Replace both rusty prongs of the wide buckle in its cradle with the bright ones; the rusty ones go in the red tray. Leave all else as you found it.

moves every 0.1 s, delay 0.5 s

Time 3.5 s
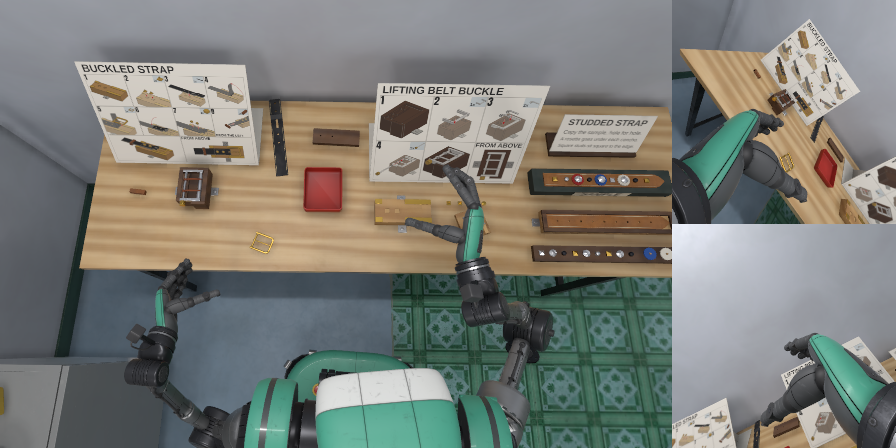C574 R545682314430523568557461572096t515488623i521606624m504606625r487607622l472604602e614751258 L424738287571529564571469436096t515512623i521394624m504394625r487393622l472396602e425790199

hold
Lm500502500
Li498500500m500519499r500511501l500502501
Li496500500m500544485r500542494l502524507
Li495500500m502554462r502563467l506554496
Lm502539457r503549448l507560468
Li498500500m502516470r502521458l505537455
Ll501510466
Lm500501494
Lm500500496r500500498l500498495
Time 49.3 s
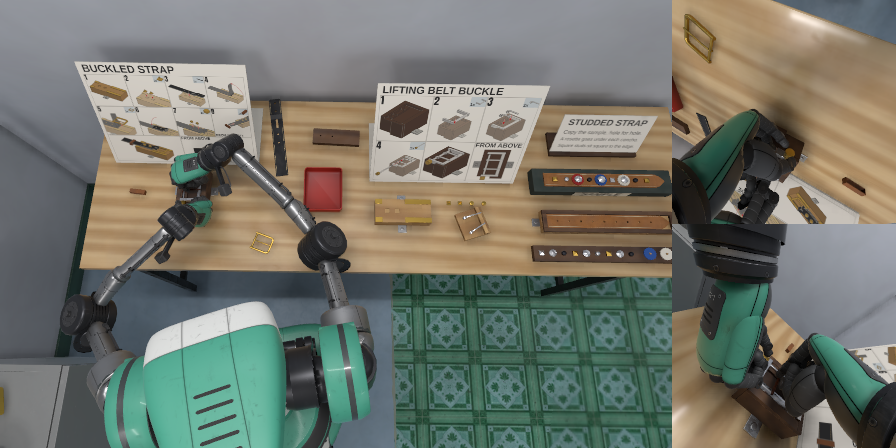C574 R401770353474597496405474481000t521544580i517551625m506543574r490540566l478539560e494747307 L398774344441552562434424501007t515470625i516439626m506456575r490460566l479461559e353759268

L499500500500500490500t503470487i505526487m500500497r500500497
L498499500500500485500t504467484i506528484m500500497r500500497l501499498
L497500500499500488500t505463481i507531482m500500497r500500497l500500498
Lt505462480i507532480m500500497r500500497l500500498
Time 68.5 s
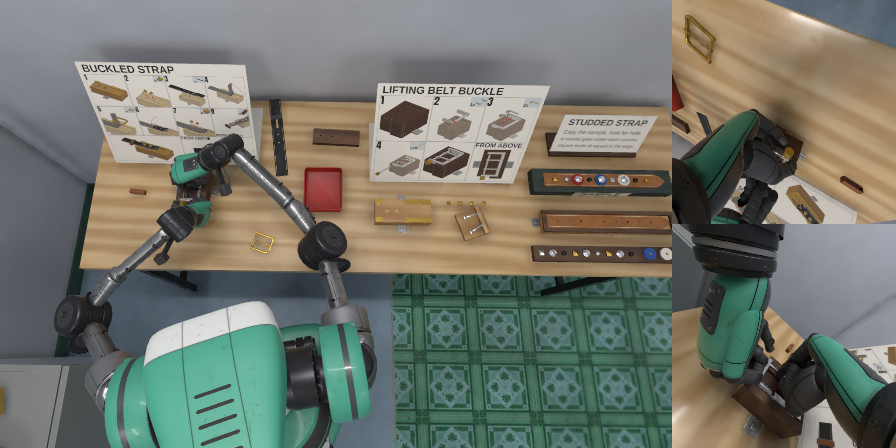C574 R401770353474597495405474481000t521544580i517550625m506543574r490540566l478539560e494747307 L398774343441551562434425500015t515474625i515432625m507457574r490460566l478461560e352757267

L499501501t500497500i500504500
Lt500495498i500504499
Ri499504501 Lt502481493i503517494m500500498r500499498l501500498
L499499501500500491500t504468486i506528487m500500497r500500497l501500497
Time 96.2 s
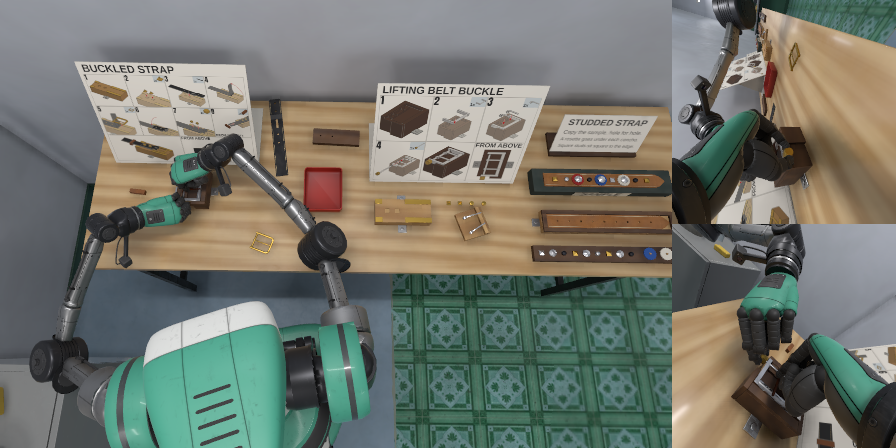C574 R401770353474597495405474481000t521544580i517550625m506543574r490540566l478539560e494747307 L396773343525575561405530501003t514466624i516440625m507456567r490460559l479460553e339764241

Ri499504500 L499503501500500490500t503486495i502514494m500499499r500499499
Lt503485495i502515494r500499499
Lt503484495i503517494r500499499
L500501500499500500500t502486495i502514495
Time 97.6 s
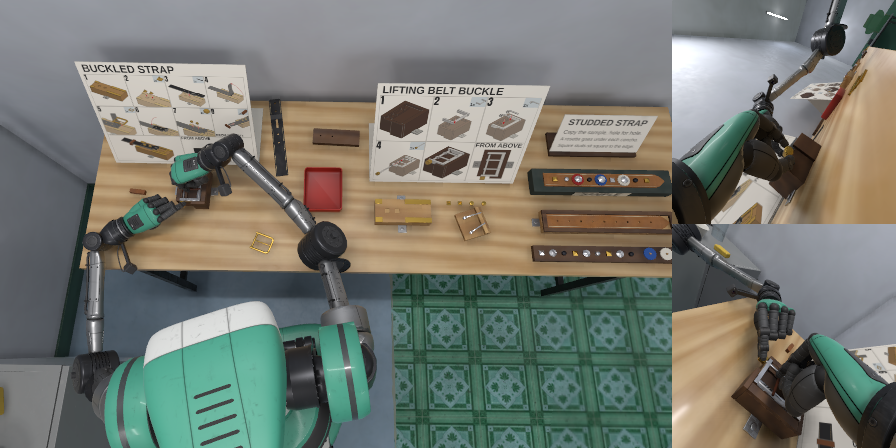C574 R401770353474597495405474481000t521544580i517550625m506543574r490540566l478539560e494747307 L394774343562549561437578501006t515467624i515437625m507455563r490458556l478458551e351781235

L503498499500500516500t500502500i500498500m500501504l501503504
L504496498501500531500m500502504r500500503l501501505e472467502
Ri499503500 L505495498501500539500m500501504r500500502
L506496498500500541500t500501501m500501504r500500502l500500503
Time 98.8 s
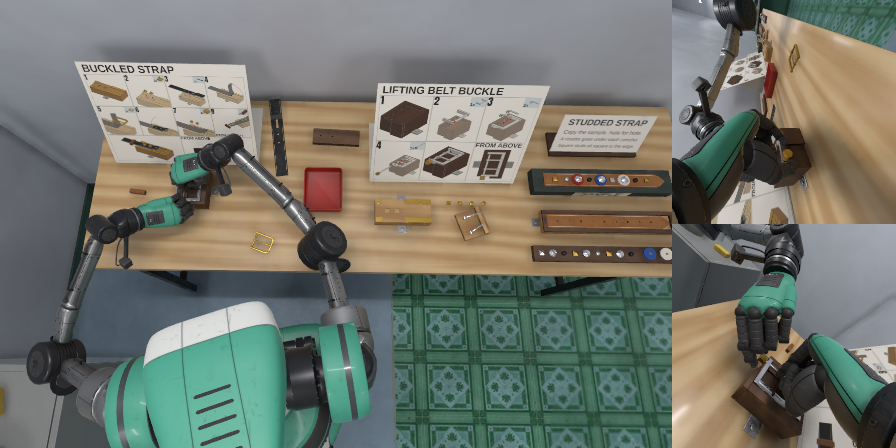C574 R401770353474597496405474481000t521544580i517550625m506543574r490540566l478539560e494747307 L396774342497579562400494502014t515474625i516432625m506457573r490460565l479461560e338759246

L504502501500500525500
Ri499503500 L502501501500500510500
Ri499503500
hold
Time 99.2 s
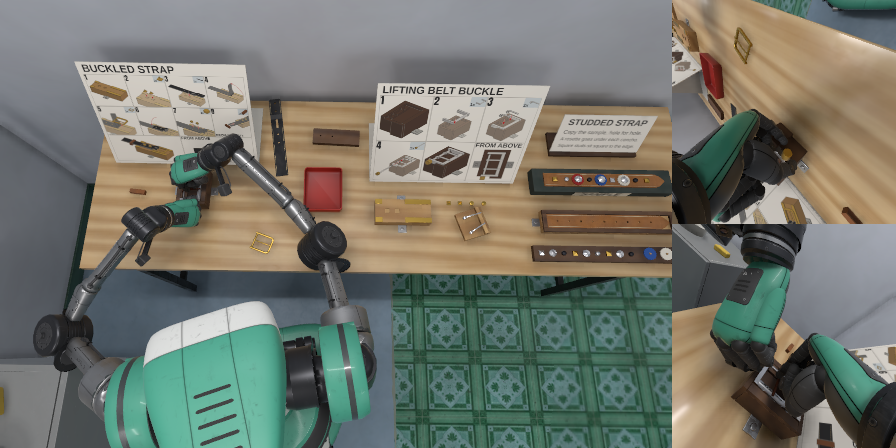C574 R401770353474597495405474481000t521544580i517550625m506543574r490540566l478539560e494747307 L397774342454563562419441501014t515474625i516432625m506457574r490460566l479461560e345754261

Ri499504500 Lt500496500i500501500
Lt500494500i500503500
L500501501
Ri499504501 L500501501t500496500i500504500
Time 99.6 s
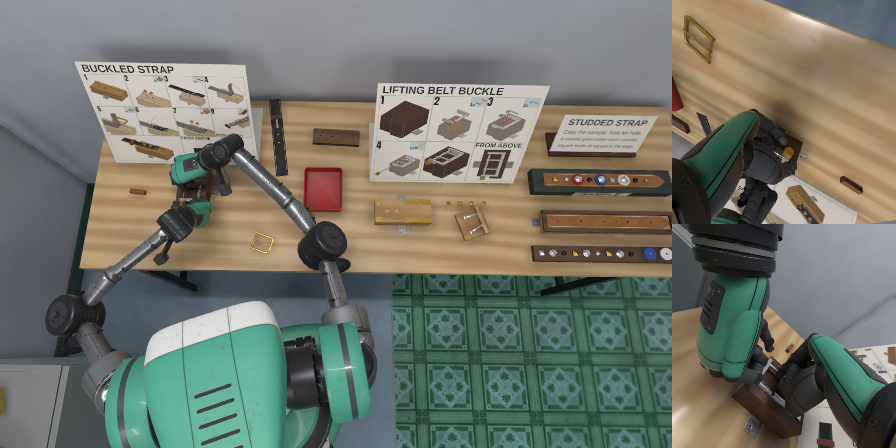C574 R401770353474597495405474481000t521544580i517549625m506543574r490540566l478539560e494747307 L397774343441551563435424500014t515474625i516432625m506457574r490460566l479461560e349753267

Li500504500
Lt500500499
Ri499505501 L500500500500500497500t499498499i499500500
L498499500499500484500t501489497i501507498m500500499r500500499l500500499
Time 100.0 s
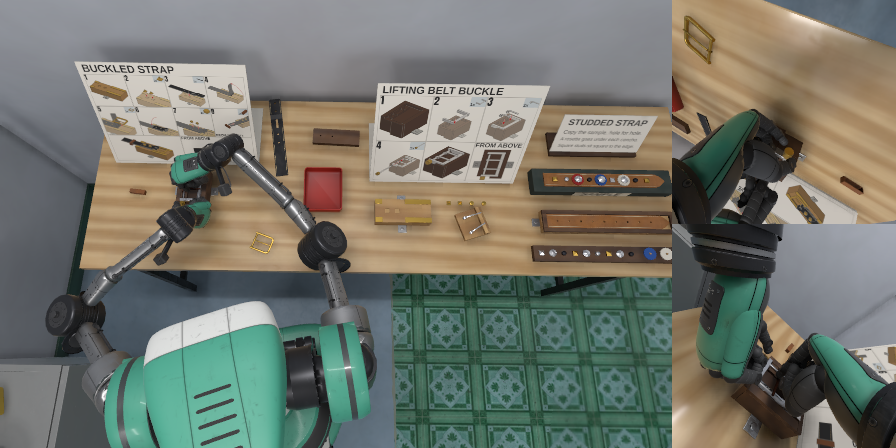C574 R401770353474597495405474481000t521544580i517550625m506543574r490540566l478539560e494747307 L398774343441551563434424501008t515469625i516434625m506457574r490460566l479461560e349753267

L495497500499500469500t502476492i503520493m500500497r500500497l500500497
L493497500499500461500t505463483i506531484m500500497l501500497
L493498500499500459500t505464481i506531483m500500497r500500497
L493499501499500458500t505467484i505529485m500500497r500500497l501499498
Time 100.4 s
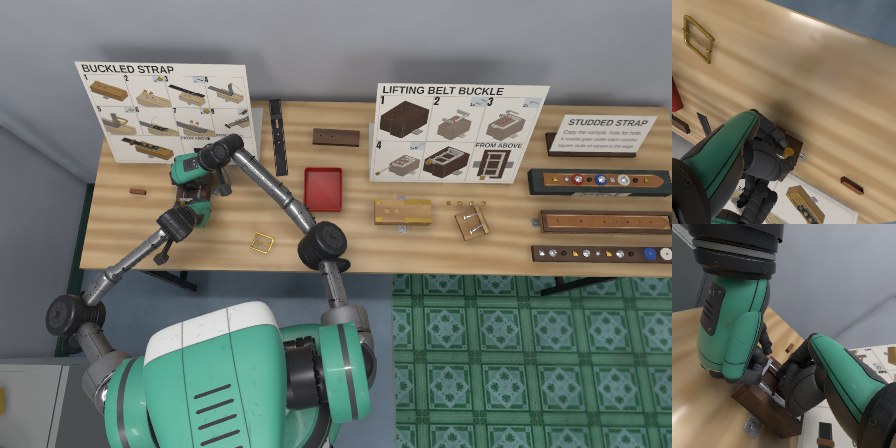C574 R401770353474597495405474481000t521544580i517550625m506543574r490540566l478539560e494747307 L398774343443553563432427501007t515469624i516437625m506457574r490460566l479461560e349753267

L493500501499500458500t505471487i505525488m500500497l501500498
L493501500499500458500t504475489i503522490m500500497r500500497l500500498
L493502500499500459500t503480492i502517493m500500497l500500498
L494504500499500459500t503485495i498513495m500500497r500499497l500500498
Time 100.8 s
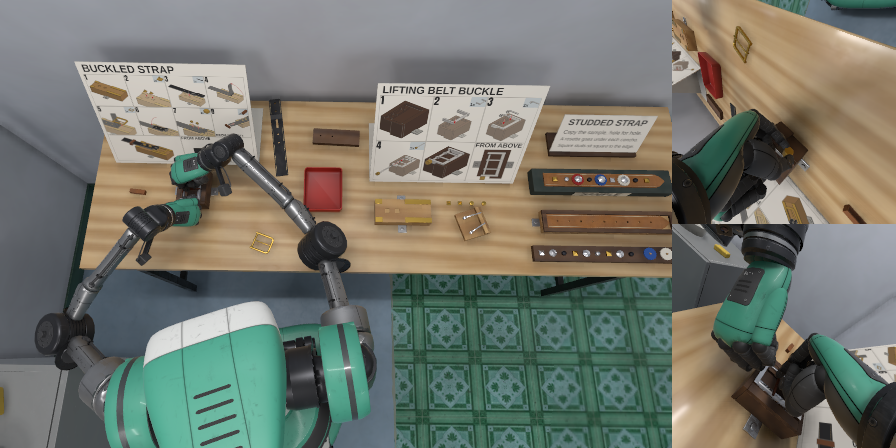C574 R401770353474597496405474481000t521544580i517550625m506543574r490540566l478539560e494747307 L397773343473574562406465501001t514464624i516441624m506457571r490460563l479461557e341756254

L495503502500500458500t505490497i495503498m500500497l500499498
Ri499504501 L495502504500499458500t506492498i498502499m500500497l500499498
L495504505500499461500t504494499i499500500m500499498r499499498
L496503505500499475500t501494498i499501500l500499499
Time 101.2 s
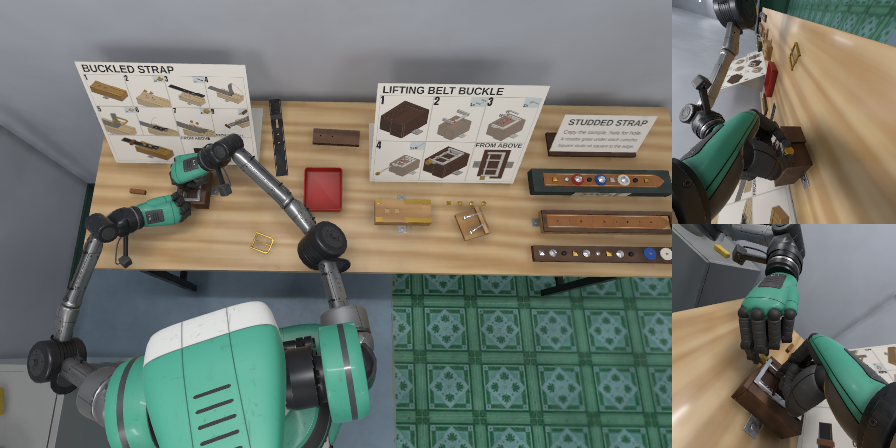C574 R401770353474597495405474481000t521544580i517550625m506543574r490540566l478539560e494747307 L395773342519577561403523501000t512462623i523446623m506457567r490460559l479460554e338763240

Ri500501500 L497501505t500493497i500503499m500499499r500499499
Lt500494498i500502499r500498499
Ri500500499 Lt500496499i500501500
Ri500499499 Lt499496499i500502499
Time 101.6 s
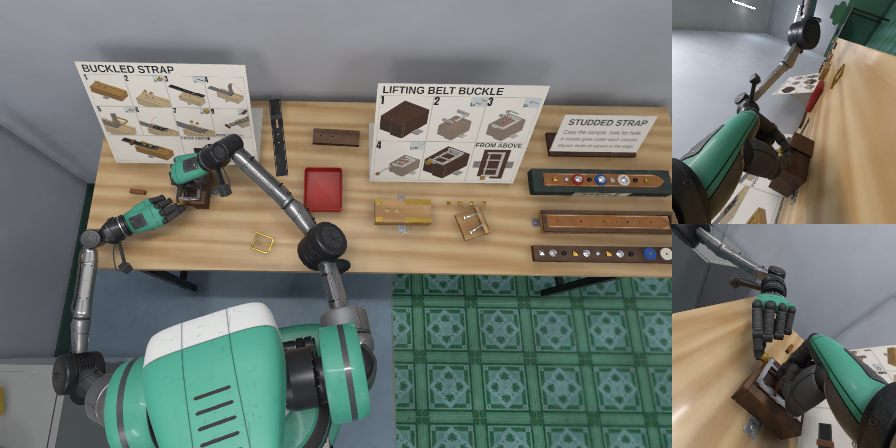C574 R401770353474597496405474481000t521544580i516552626m506543574r490540566l478539560e494747307 L395774342558555560431572501000t516461623i517445623m506456564r490459557l479459552e348778235

Ri500499499 L498500502t498501500i499499500m500500502r500501502l500500501
L499499500t498509502i498492502m500501504r500502506l501502503
L499499499t498515502i498488502m500501509r500501506l501502507
L499498500500499502500t498515502i498488502m500501506r500501507e495495498
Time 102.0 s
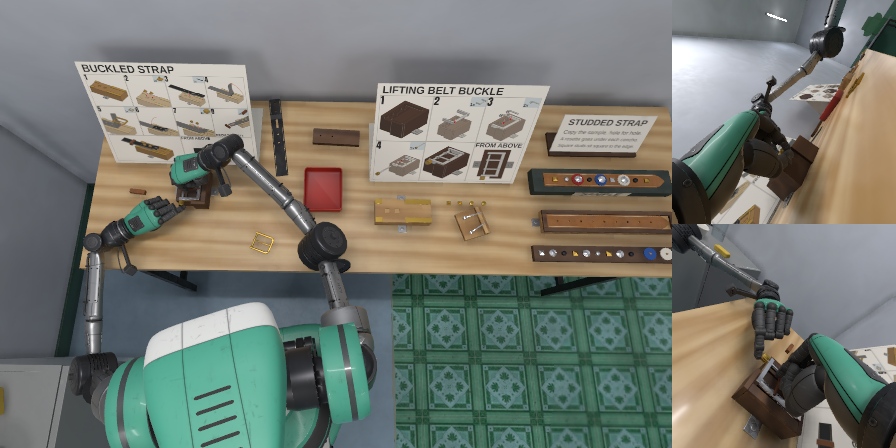C574 R401770353474597496405474481000t521544580i517552626m506543574r490540566l478539560e494747307 L395774342563550560437578501000t517459622i517445623m506455563r490457556l478458551e350781235

L502498501500500516500t499509500i498491501r500501505e484481501
L505496501501500531500t500503500i499498500m500500502l500500502
Ri499502500 L506495501501500539500m500500502
L506497500501500541500i500501500m500500502
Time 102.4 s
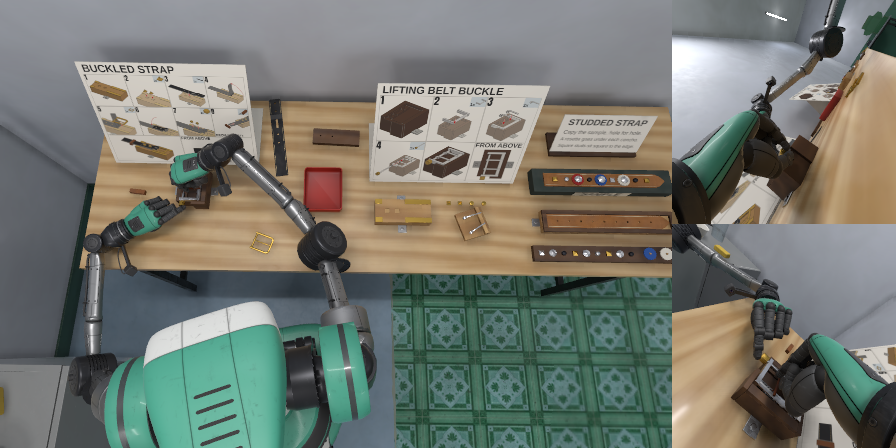C574 R401770353474597495405474481000t521544580i517550625m506543574r490540566l478539560e494747307 L394774341562550561437578501003t516466624i516439624m506456568r490459561l479460555e350781234

L506497500501500541500m500500502
Ri499503500 L507498500500500541500
L507499501500500541500
Ri499503500 L507500502501500541500
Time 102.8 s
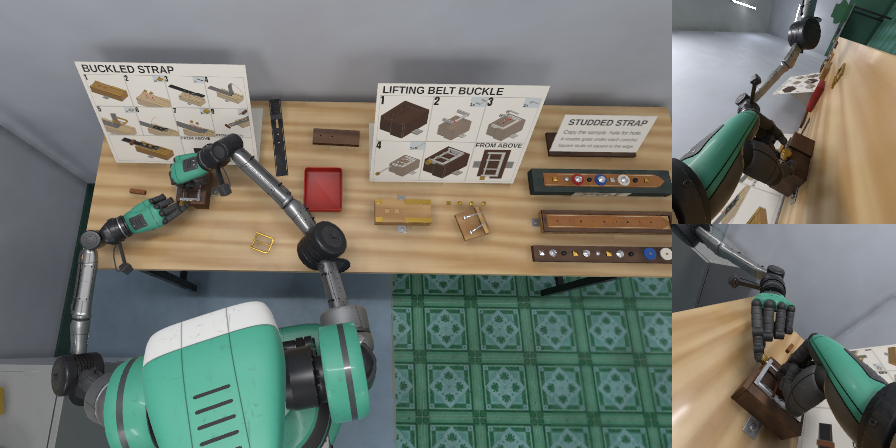C574 R401770353474597495405474481000t521544580i517549625m506543574r490540566l478539560e494747307 L395774342541568561414551501015t515475624i515431625m506457572r490460566l479461559e341770236

Ri499503500 L506501503501500541500
Ri499504500 L506502503501500541500
L507502503501500541500
L507503502501500538500
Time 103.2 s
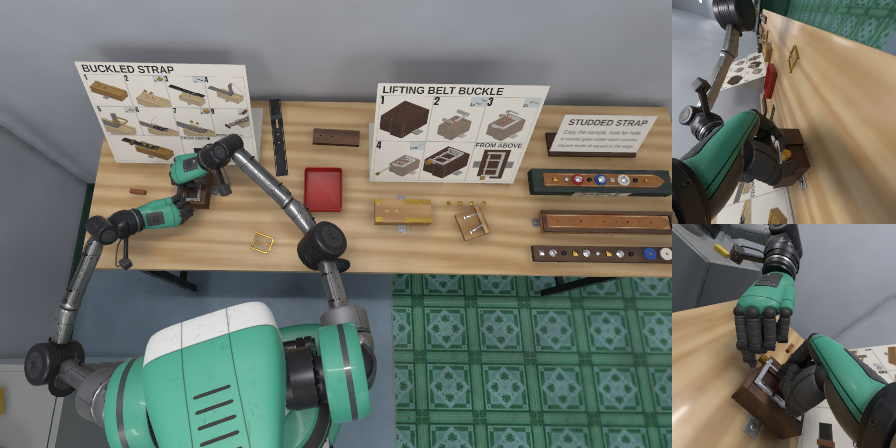C574 R401770353474597495405474481000t521544580i517549625m506543574r490540566l478539560e494747307 L396774342497579561400495502015t515475624i515432625m506457574r490460566l479461559e338758245

L504502501501500525500
hold
Ri499504500
hold
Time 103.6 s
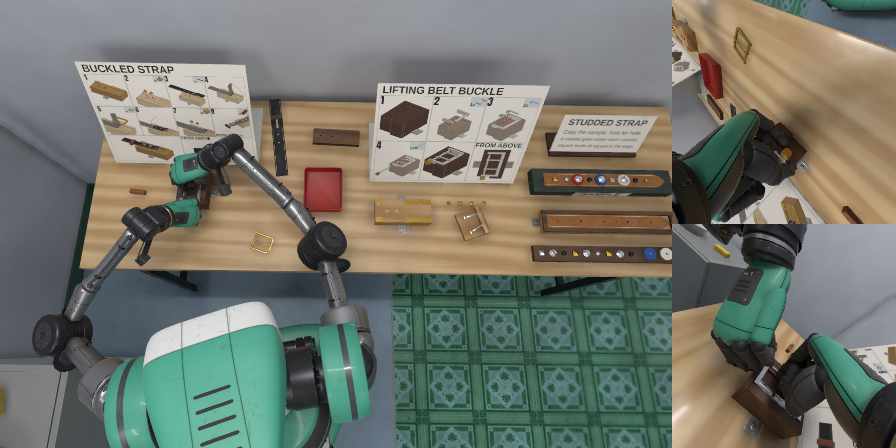C574 R401770353474597495405474481000t521544580i517550625m506543574r490540566l478539560e494747307 L397774343454563562420441501015t515475624i515432625m506457574r490460566l479461559e345754261

hold
L501500501t500498500i500502500
L500500502t500496500i500505500
Lt500496500
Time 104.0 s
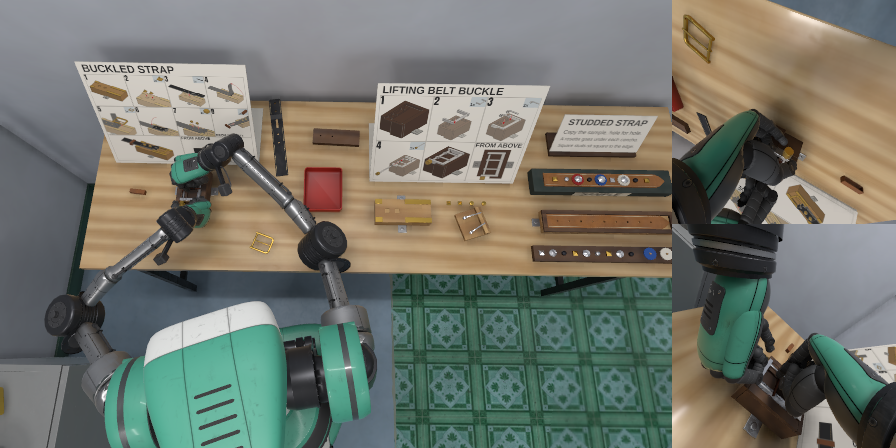C574 R401770353474597495405474481000t521544580i517550625m506543574r490540566l478539560e494747307 L397774343441551563434424500015t515475624i515432625m506457574r490460566l479461559e349753267

Lt500496500i500505500
Lt499496500i500504500
L500499500500500497500t500501500i500501500
L498498500499500484500t501489497i502512496m500500499r500500499l500500499
L495497501499500469500t502478492i504522491m500500497r500500497l500500497
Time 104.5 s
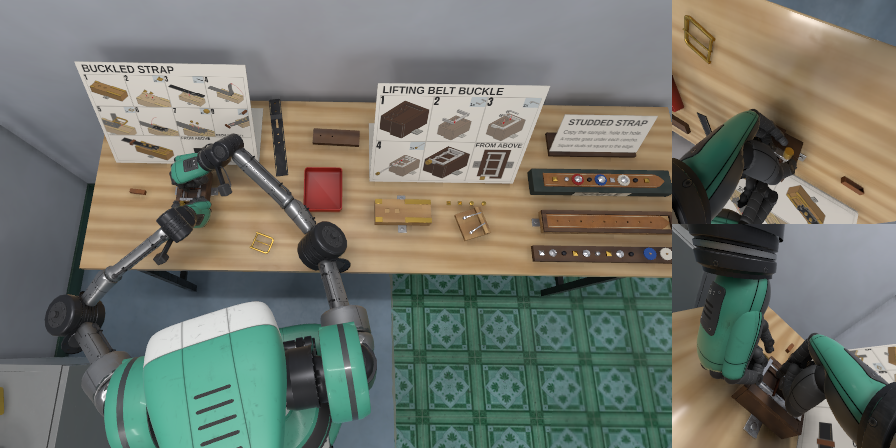C574 R401770353474597495405474481000t521544580i517550625m506543574r490540566l478539560e494747307 L397774343441551563434425501011t515472624i515435625m506457574r490460566l479461559e349753267

L493497501499500461500t504469487i506529486l501500497
L493498500499500459500t504470487i506528486m500500497r500500497
L493499500499500458500t504472488m500500497r500500497l501499498
L493499501499500458500t504475490i505524489m500500497l500500498
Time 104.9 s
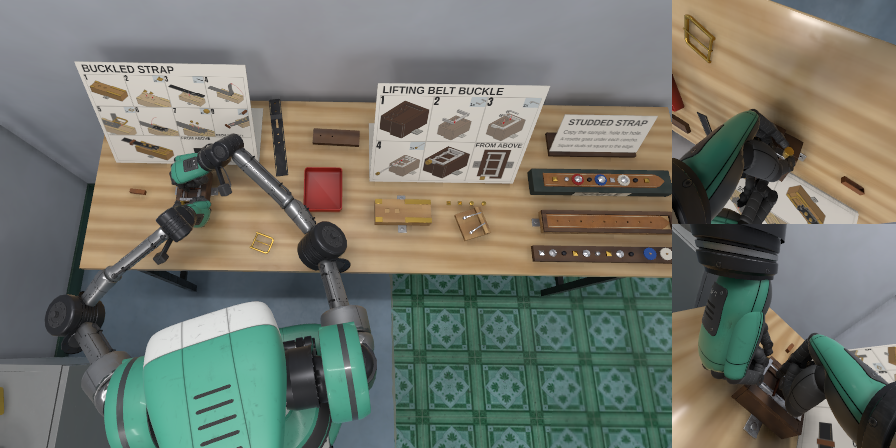C574 R401770353474597495405474481000t521544580i517550625m506543574r490540566l478539560e494747307 L398774343443554563432427501006t515469624i515439625m506457574r490460566l479461559e348753265

L493500501499500458500t504480493i504519492m500500497r500500497l500500498
L493502501499500459500t503485495i503515495m500500497l500500498
L493503501499500459500t502489497i500511496m500500497r500499497l500499498
L494505500499500459500t502494498i497508497m500500497l500499498
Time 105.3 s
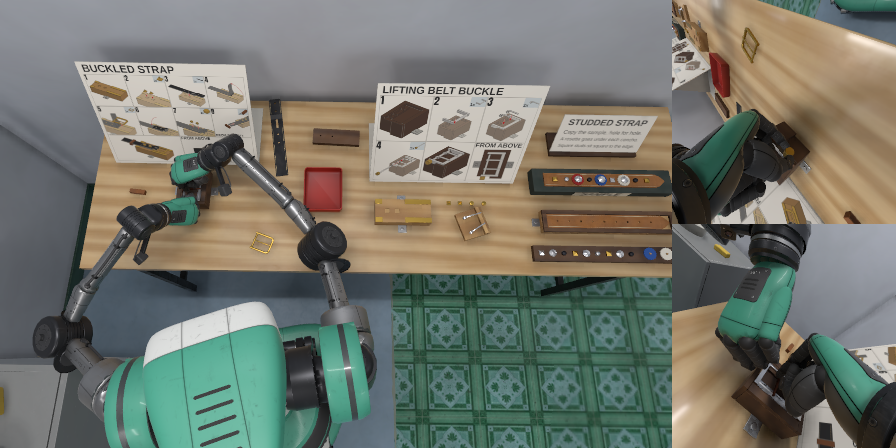C574 R401770353474597495405474481000t521544580i517551625m506543574r490540566l478539560e494747307 L397773343485577562402480502001t514466623i516442624m507457570r490460562l479460556e340757250

L494505501499499458500t502496499i499505498m500499498e522538487
L494506501499499461500t503497499i500503499r499499499l500499499e526537492
L496505501500500475500m500499501r499499500l500500501e520525496
L499503501500500490500t503494498i501508497m500500501l500500501
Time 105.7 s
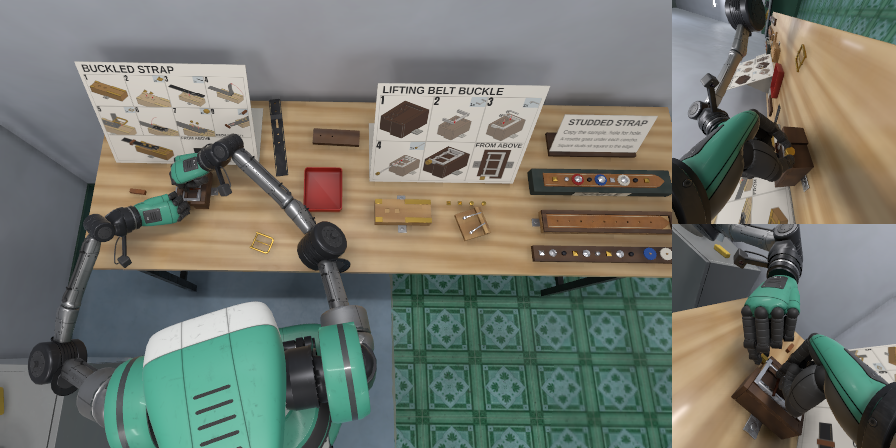C574 R401770353474597495405474481000t521544580i517550625m506543574r490540566l478539560e494747307 L396773343524575561404530502001t515466623i519441625m507457566r490460559l479460553e340765239

L500501501500500498500t502490497i502514495r500499500
L500501501t503486496i503516494m500500499r500499499l500499499
Lt502487496i502514495l500500499
Lt501496499i501505499
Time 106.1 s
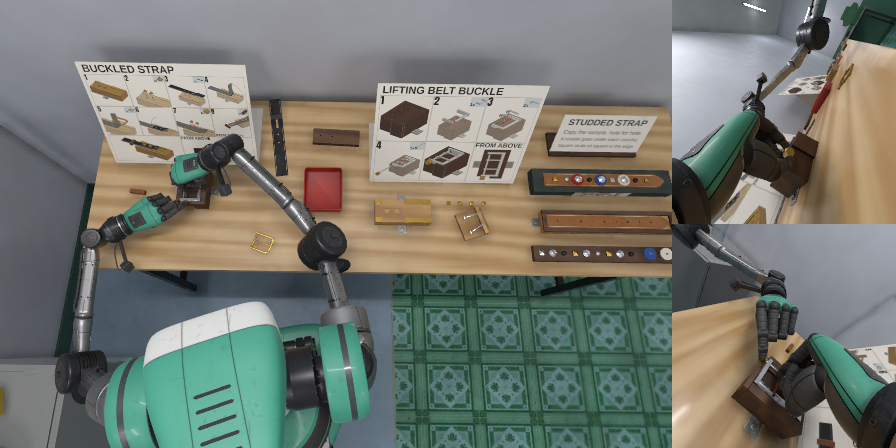C574 R401770353474597495405474481000t521544580i517551625m506543574r490540566l478539560e494747307 L395774343560552561434575501004t515467624i516440625m507456564r490459557l478459552e348779235

Lt500501500i500499500m500500501r500501501l500501501
Lt500502500i500499500
Lt500503500i500498500
Lt500503500i499498500
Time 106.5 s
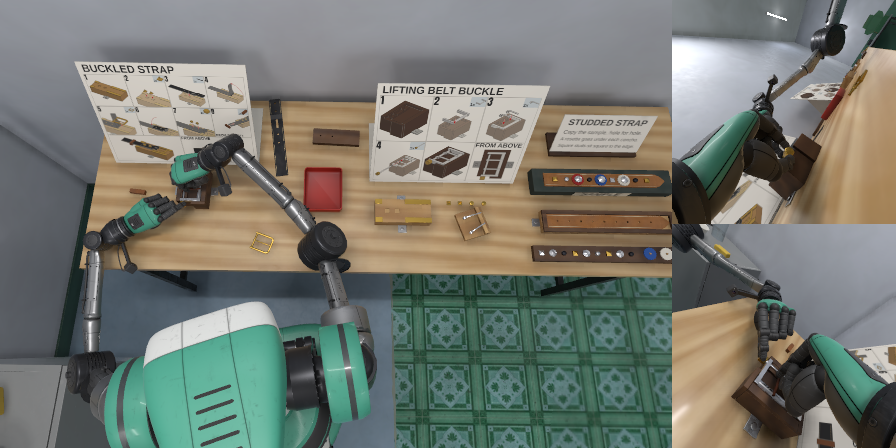C574 R401770353474597495405474481000t521544580i517551625m506543574r490540566l478539560e494747307 L395774343562549561437578501002t515466623i516441625m507455564r490457557l478459552e349779235

Lt500504500i499496499
hold
Li500497500m500500502r500500502l501500502
Lt500502501r500501504l501502503
L501499500500500503500t500502501i500499501m500502505r500501504l501502503
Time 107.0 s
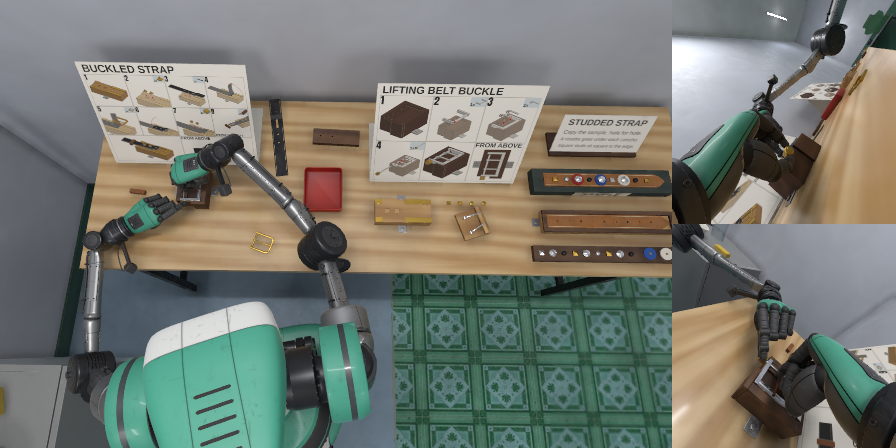C574 R401770353474597495405474481000t521544580i517551625m506543574r490540566l478539560e494747307 L395774343562550561437578501007t515468623i516438625m507455565r490459558l478459553e349779235

L502498499500500516500i500499500r500501505l501501503
L504496499501500531500t500501500m500501504r500500504
L506495498501500539500r500500502l500500502
L507496498501500541500m499500502r500500502l500500502
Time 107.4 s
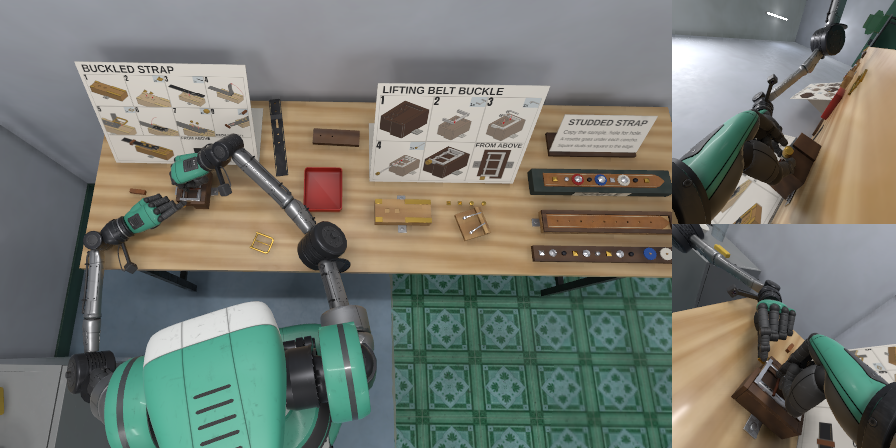C574 R401770353474597495405474481000t521544580i517551625m506543574r490540566l478539560e494747307 L395774343562550561437578501012t515472623i515434625m507456566r490459559l478460554e349779235

L506497498500500541500m499500502
L506498499500500541500
L506499499501500541500m500499502
L506502501501500541500
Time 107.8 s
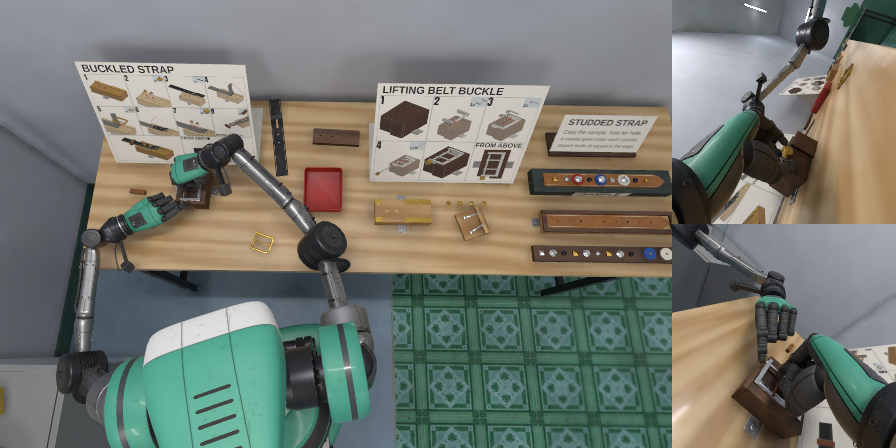C574 R401770353475597495405474481000t521544580i517550625m506543574r490540566l478539560e494747307 L396774343541568561414550502014t515474624i515432625m507457571r490460565l479461558e341769237

L506502503501500540500
L506502503501500540500
L506502502501500541500
L506502501501500539500i499499501
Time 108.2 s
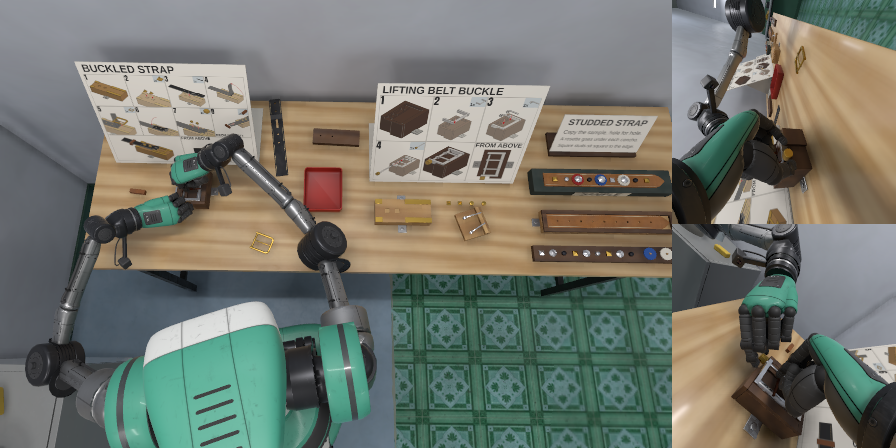C574 R401770353475597496405474481000t521544580i517551625m506543574r490540566l478539560e494747307 L397773342497579562400494502014t515474624i515432625m506458573r490460566l478461559e338757246

L504501501501500525500
hold
hold
hold
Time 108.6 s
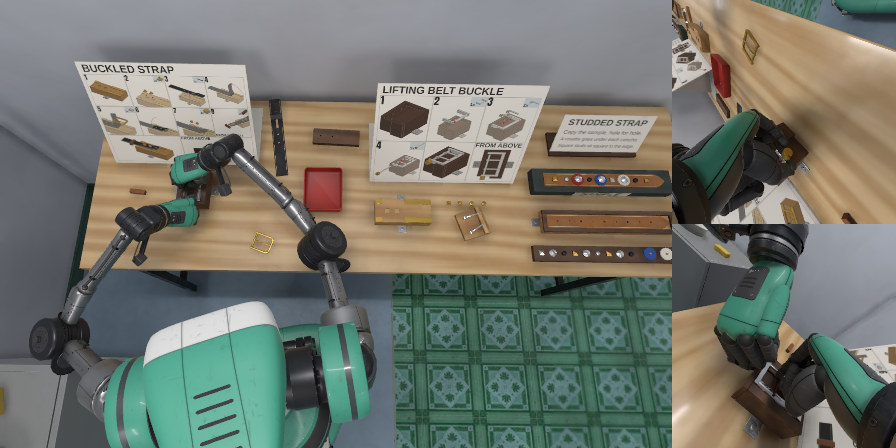C574 R401770353475597495405474481000t521544580i517551625m506543574r490540566l478539560e494747307 L397774343459567562415447501014t515474624i515433625m506457574r490460566l478461559e345753261

L500501501t500496500i500507499
hold
L499501501t500496500i501507500
Lt500496500
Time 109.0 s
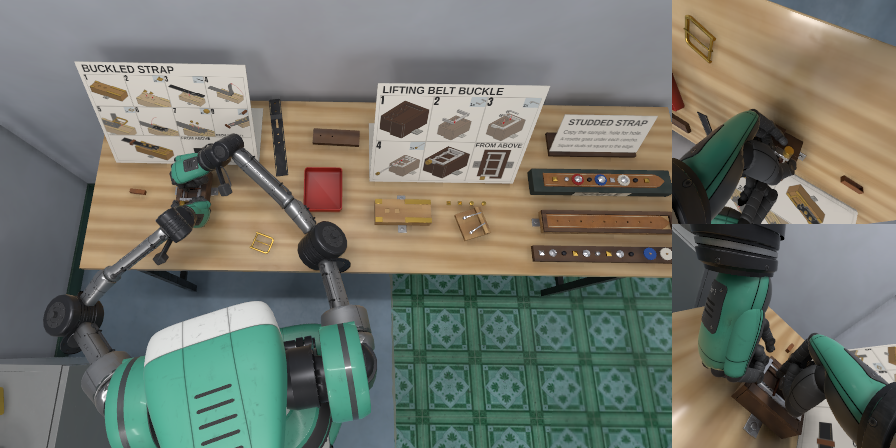C574 R401770353474597495405474481000t521544580i517551625m506543574r490540566l478539560e494747307 L397774343441551563434425500014t515474624i515432626m506457574r490460566l478461559e349752267

Lt501496499i501504499
L500500500500500498500t502484495i503516494m500500498r500500498l500499499
L498498500499500484500t500499500i500501499m500499500r500500499l500500501
L496497500499500469500t500496499i500506498l501500500
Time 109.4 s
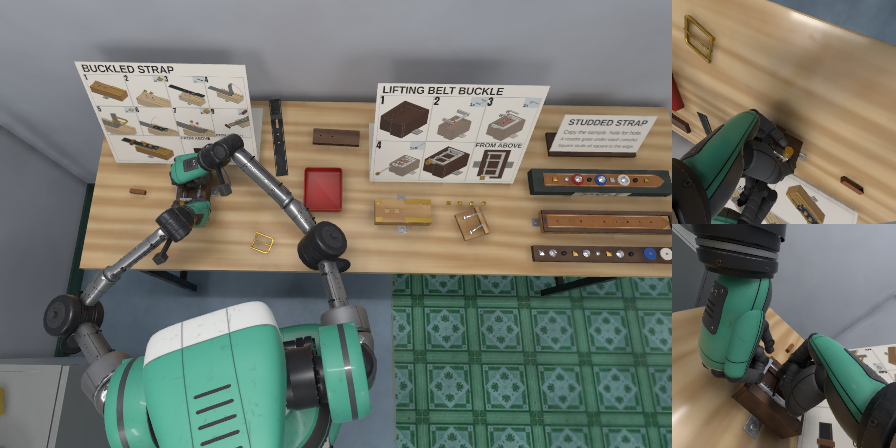C574 R401770353474597495405474481000t521544580i517551625m506543574r490540566l478539560e494747307 L397774343442552563434425501007t515470624i515438625m506457574r490460566l478461559e349752267

L495497500499500461500t501487496i502515495m500500498r500500498l501500498
L494497500499500459500t503477491i504524490m500500497r500500497
L494498501499500458500t504477491i505524490m500500497r500500497l501500497e482506462
L493499501499500458500t504479492i503522491m500500497r500500497
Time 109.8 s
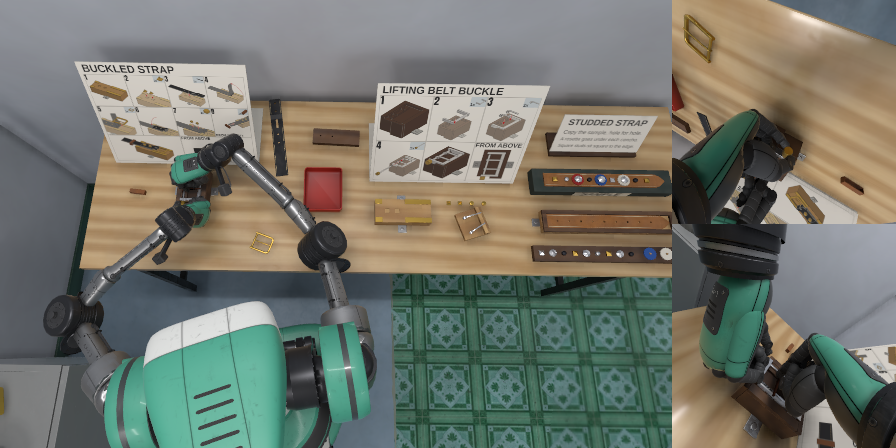C574 R401770353474597495405474481000t521544580i517551625m506543574r490540566l478539560e494747307 L397774343446557562428430501003t515467624i516440625m506456573r490460565l478461559e347753265

L493499500499500459500t503481493i503520492m500500497r500500497l501500498
L493501501499500459500t503484495i503517494m500500497l500500498
L493502501500500459500t503489497i502512496m500500497r500499497l500500498
L493503501500499458500t503492498i502509497m500500497l500500498
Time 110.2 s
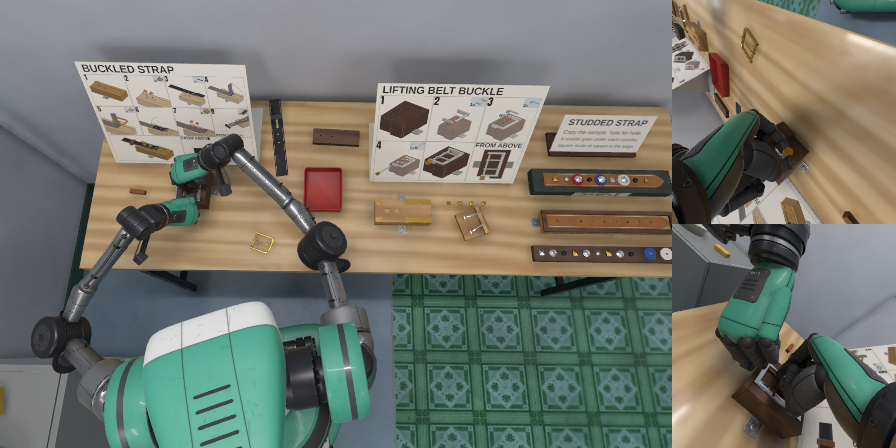C574 R401770353474597495405474481000t521544580i517551625m506543574r490540566l478539560e494747307 L397774343485577562402480502002t514466623i516441625m506456571r490460562l479461557e339756250

L493504501499499458500t502495499i501507498m500500497r500499498l500499498
Ri500503500 L494505501499499461500t502496499i501505498r500499499
L496504501500500475500t501498500i500504499m500500499l500499500
Li500503499m500500502r500499502l500499501
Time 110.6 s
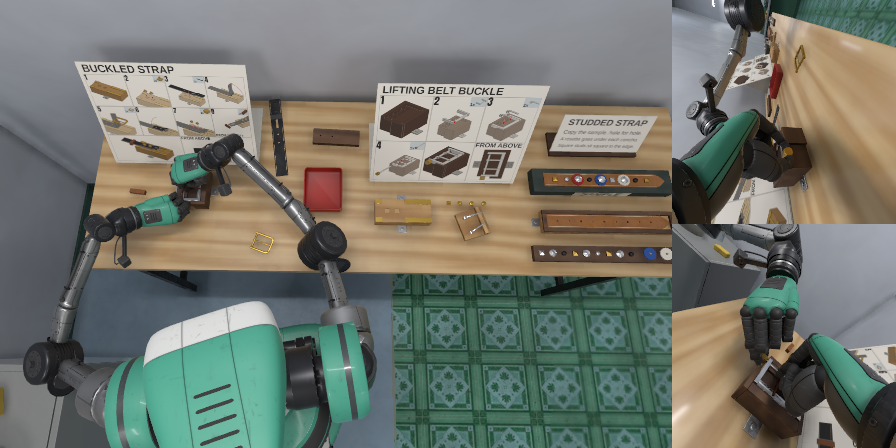C574 R401770353474597495405474481000t521544580i517551625m506543574r490540566l478539560e494747307 L396773343525576561405530502002t514466624i516441625m506456568r490460560l479461554e338763239

Ri499502500 Lt501499500m500500503l500500502
Lt501500500m500501504r500500503l500501503
Li500503499m500500502l500500501
Lt500499500i500501500m500500499r500500499l500500499
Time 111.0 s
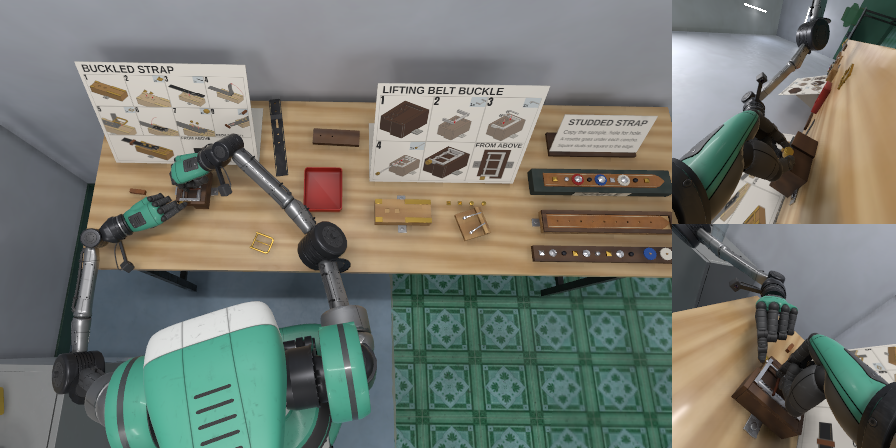C574 R401770353474597495405474481000t521544580i517551625m506543574r490540566l478539560e494747307 L395774343562550561436577501004t515466624i516439626m506456564r490459557l479460552e348778235

Lt499500500i500499500
Lt500501500i500499500m500500498l500500499
Lt500503500i500498500
Ri499503500 Lt500503500i500498500
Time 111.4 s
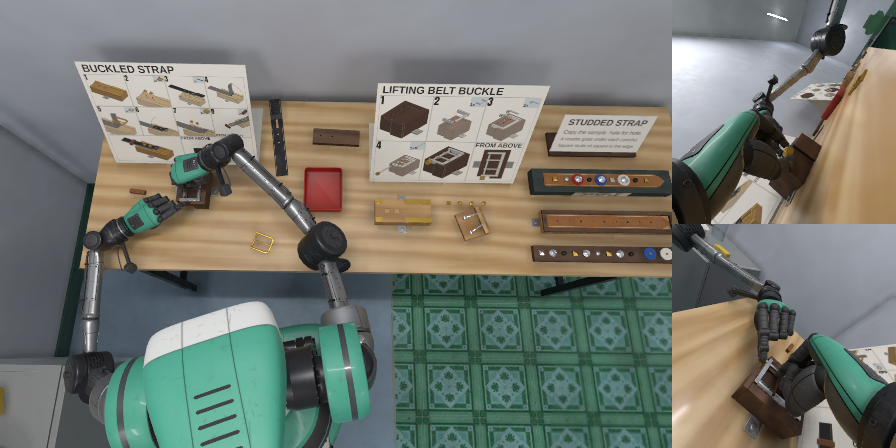C574 R401770353474597495405474481000t521544580i517550625m506543574r490540566l478539560e494747307 L394774343562549561437578501004t516467624i516439626m507456568r490458560l478460555e348779235

Lt500506500i500494500m500500501r500500501l500500501
Li500496499m500500504r500502503
Lm500500505r500501505l500500502
Lm500500505r500501505
L500499500500500502500m500501503r499500503l500500502
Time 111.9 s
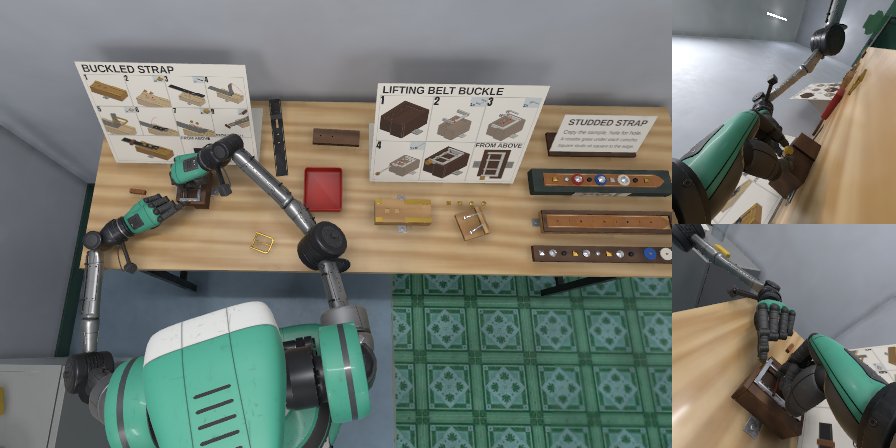C574 R401770353474597495405474481000t521544580i517550625m506543574r490540566l478539560e494747307 L394774343562549561437578501007t515469624i515436626m507456566r490458559l478460553e348779235

L502498499500500516500m500500502r500500502
L505496498500500531500m499500502r500500501l501500502
Ri499504500 L506495498501500539500r500500501e471456506
L506496498501500541500l500500502
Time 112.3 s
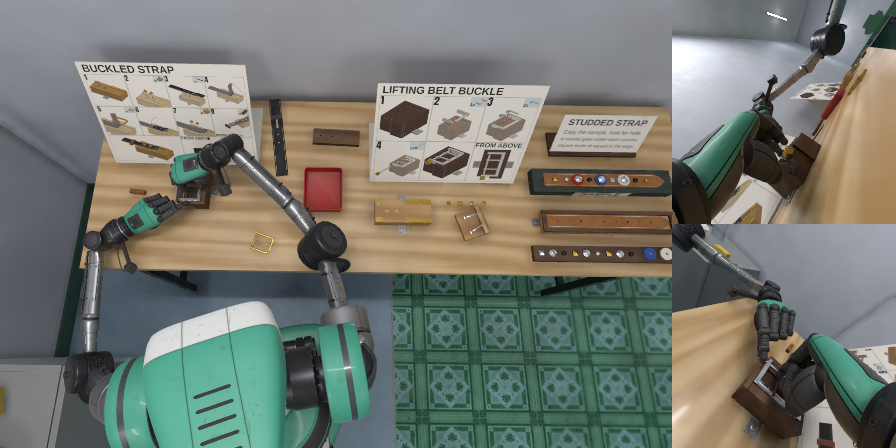C574 R401770353474597495405474481000t521544580i517550625m506543574r490540566l478539560e494747307 L394774343562549561437578501014t515474624i516432625m507456570r491460563l478460555e348779235

L506497498501500541500m500500501l500500501
L507498499501500541500
L506499500500500541500l501501501
L506501501500500541500
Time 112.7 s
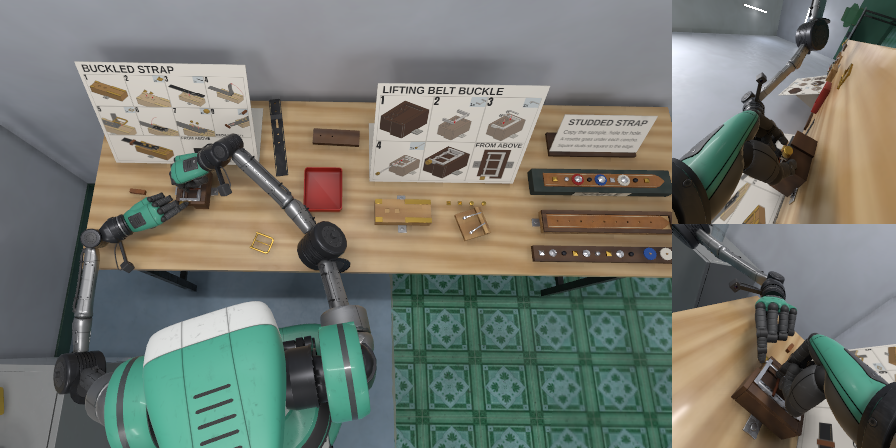C574 R401770353474597495405474481000t521544580i517550625m506543574r490540566l478539560e494747307 L395774343546565561418557501014t515474624i516432625m506457573r490460566l478460557e340768237

L506501502501500541500
L506502502501500541500
L506502501501499541500
L506503501501499538500
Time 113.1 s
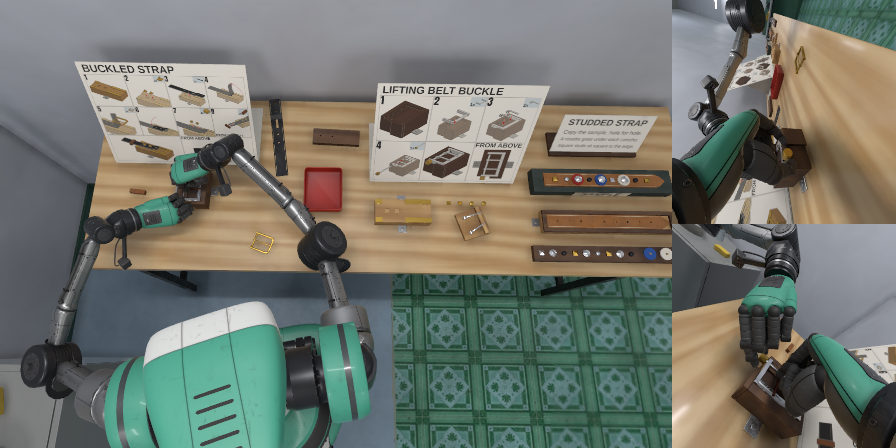C574 R401770353475597496405474481000t521544580i517551625m506543574r490540566l478539560e494747307 L396773342503579562400502502014t515474624i516432625m506457574r490460566l478460558e337756245

L504502501501500525500
L502501500
hold
hold
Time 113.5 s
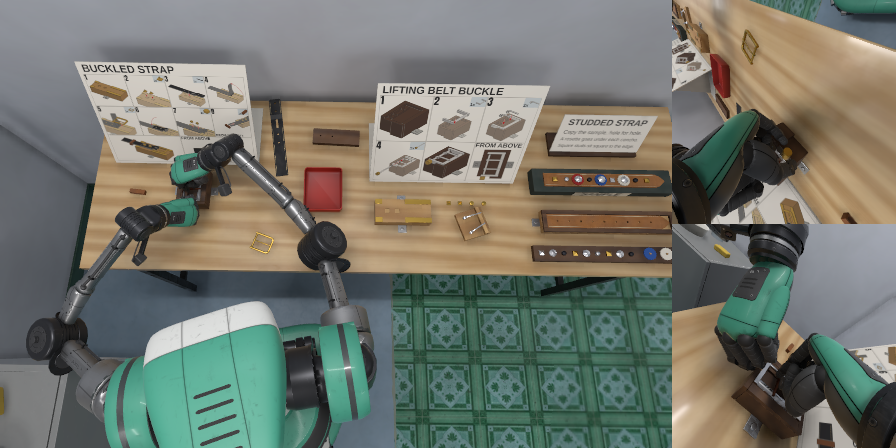C574 R401770353474597495405474481000t521544580i517550625m506543574r490540566l478539560e494747307 L397774343454564562419441501014t515474624i516432625m506457574r490460566l479461559e344752261

L500501501t499498500i499501500
L500501502t500495500i500503500
Li500504500
Lt500496500i500504500
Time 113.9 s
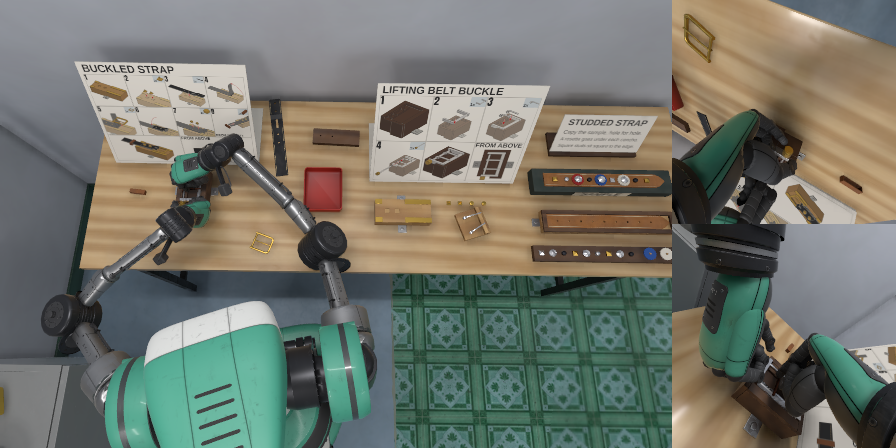C574 R401770353474597495405474481000t521544580i517550625m506543574r490540566l478539560e494747307 L397774343441551562434425500014t515474624i516432625m506457574r490460566l479461559e348751267

Lt500497500i500504500
L500500500500500498500i500504500
L498499500499500484500t500496499i500504499
L496497501499500469500t501482494i502516494m500500498r500500498l500500498
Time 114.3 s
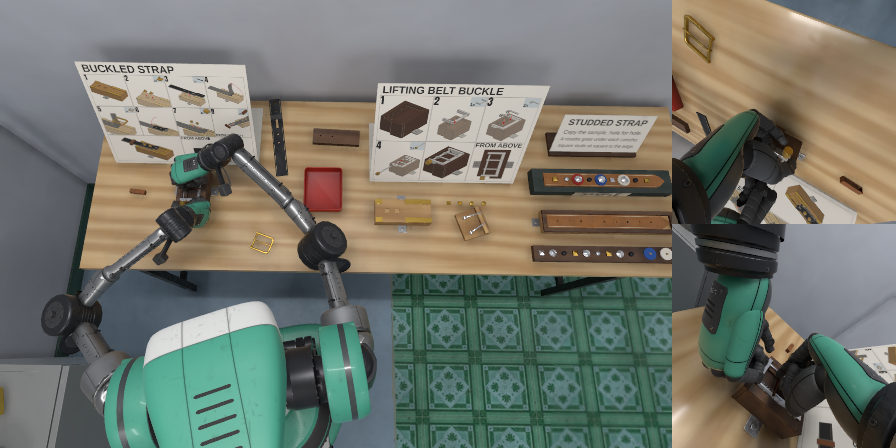C574 R401770353474597495405474481000t521544580i517551625m506543574r490540566l478539560e494747307 L397774343441552562434425500009t515470624i516434625m506457574r490460566l479461559e349751267

L494497501499500461500t503469486i505527487m500500497r500500497
L493497500499500459500t505468485i506528486m500500497r500500497l501500497
L494498500499500458500t505468484i506529484m500500497r500500497
L494499501499500458500t505469485m500500497r500500497l501499498
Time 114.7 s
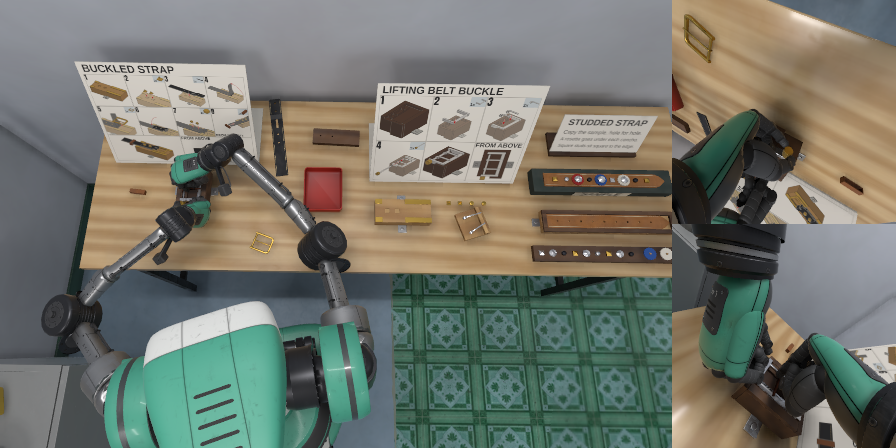C574 R401770353474597495405474481000t521544580i517551625m506543574r490540566l478539560e494747307 L397774343443553562432427501005t515468624i516438625m506457574r490460566l479461559e347752265

L494500500500500458500t505471486i506527486m500500497r500500497l500500498
L494501500500500459500t505473488i505525488m500500497r500500497l500500498
L494502501500500459500t504475489i504523490m500500497l500500498
L493502501499500459500t504477491i504521491m500500497r500499497l500499498
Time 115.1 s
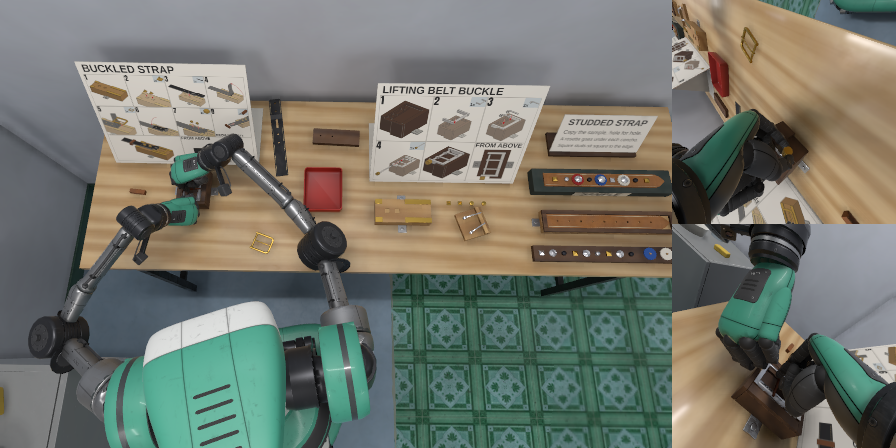C574 R401770353474597495405474481000t521544580i517550625m506543574r490540566l478539560e494747307 L396774343485577561402480501001t514465623i516441624m506457571r490460563l479461556e339755250

L493504501499500458500t503479492i503519492m500500497l500499498e520538488
L495505500500500461500t502481493i500518493m500500497
L497504499500499475500t502483493i500517493m500499498r500499499l500499499
L499501498t502483494
